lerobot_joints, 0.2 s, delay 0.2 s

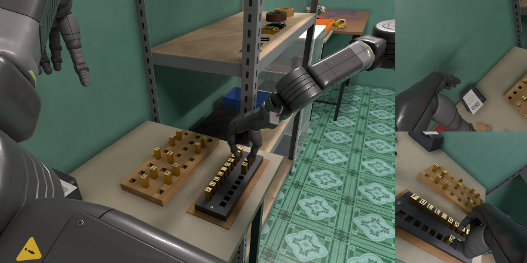R joints 108 52 -104 128 53 -68 74, 468 -150 856, 3 -1 -100, 98 20 3, 10, tips 15 29 124, 15 63 126, 7 45 63, -10 43 56, -22 42 51. L joints 116 27 -67 72 69 -97 40, 620 161 1133, 0 0 -100, -100 0 0, 96, tips 15 12 123, 21 -106 124, 4 -106 125, -13 -107 122, -28 -104 102. Torso joints 192. Base. Camera 139 345 1283, 60 -61 -51, -73 -68 -5
{"right_j1.pos": 107.8, "right_j2.pos": 51.7, "right_j3.pos": -103.6, "right_j4.pos": 128.3, "right_j5.pos": 52.9, "right_j6.pos": -68.2, "right_j7.pos": 74.3, "right_grip.pos": 10, "right_thumb_x.pos": 14.7, "right_thumb_y.pos": 28.8, "right_thumb_z.pos": 124.4, "right_index_x.pos": 15.2, "right_index_y.pos": 62.7, "right_index_z.pos": 125.6, "right_middle_x.pos": 6.8, "right_middle_y.pos": 45.0, "right_middle_z.pos": 63.1, "right_ring_x.pos": -10.3, "right_ring_y.pos": 42.6, "right_ring_z.pos": 56.4, "right_little_x.pos": -22.2, "right_little_y.pos": 42.1, "right_little_z.pos": 51.2, "left_j1.pos": 115.6, "left_j2.pos": 27.0, "left_j3.pos": -66.7, "left_j4.pos": 72.0, "left_j5.pos": 68.6, "left_j6.pos": -97.2, "left_j7.pos": 40.0, "left_grip.pos": 100, "left_thumb_x.pos": 15.1, "left_thumb_y.pos": 12.0, "left_thumb_z.pos": 123.1, "left_index_x.pos": 21.1, "left_index_y.pos": -105.7, "left_index_z.pos": 124.2, "left_middle_x.pos": 4.0, "left_middle_y.pos": -106.2, "left_middle_z.pos": 125.3, "left_ring_x.pos": -12.5, "left_ring_y.pos": -106.9, "left_ring_z.pos": 121.5, "left_little_x.pos": -28.1, "left_little_y.pos": -104.4, "left_little_z.pos": 102.2, "t1.pos": 191.9, "forward.pos": 0.0, "left.pos": 0.0, "turn_left.pos": 0.0}

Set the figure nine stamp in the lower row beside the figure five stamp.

{"right_j1.pos": 108.8, "right_j2.pos": 48.4, "right_j3.pos": -104.2, "right_j4.pos": 113.4, "right_j5.pos": 59.7, "right_j6.pos": -60.8, "right_j7.pos": 63.1, "right_grip.pos": 9, "right_thumb_x.pos": 14.7, "right_thumb_y.pos": 29.8, "right_thumb_z.pos": 124.4, "right_index_x.pos": 15.3, "right_index_y.pos": 64.1, "right_index_z.pos": 125.6, "right_middle_x.pos": 5.8, "right_middle_y.pos": 43.6, "right_middle_z.pos": 71.1, "right_ring_x.pos": -10.2, "right_ring_y.pos": 41.0, "right_ring_z.pos": 63.2, "right_little_x.pos": -21.8, "right_little_y.pos": 40.0, "right_little_z.pos": 56.3, "left_j1.pos": 115.6, "left_j2.pos": 27.0, "left_j3.pos": -66.7, "left_j4.pos": 72.0, "left_j5.pos": 68.6, "left_j6.pos": -97.2, "left_j7.pos": 40.0, "left_grip.pos": 100, "left_thumb_x.pos": 15.1, "left_thumb_y.pos": 12.0, "left_thumb_z.pos": 123.1, "left_index_x.pos": 21.1, "left_index_y.pos": -105.7, "left_index_z.pos": 124.2, "left_middle_x.pos": 4.0, "left_middle_y.pos": -106.2, "left_middle_z.pos": 125.3, "left_ring_x.pos": -12.5, "left_ring_y.pos": -106.9, "left_ring_z.pos": 121.5, "left_little_x.pos": -28.1, "left_little_y.pos": -104.4, "left_little_z.pos": 102.2, "t1.pos": 191.7, "forward.pos": 0.0, "left.pos": 0.0, "turn_left.pos": 0.0}
